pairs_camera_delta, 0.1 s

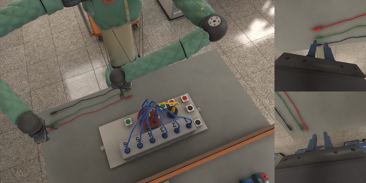R -473 232 957, -8 47 88, 37 83 -41, 24. L -82 -18 1122, 7 26 96, -99 -5 9, 24. Base. Camera 1952, -6 -43 -90

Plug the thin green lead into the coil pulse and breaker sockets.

R: position x=-8 y=-12 z=+15 rotation rx=-2.1 ry=-5.2 rz=+2.0 | L: position x=+0 y=-6 z=+5 rotation rx=+5.5 ry=+4.5 rz=+7.5 | base forward=+0 left=+0 turn_left=+0.0
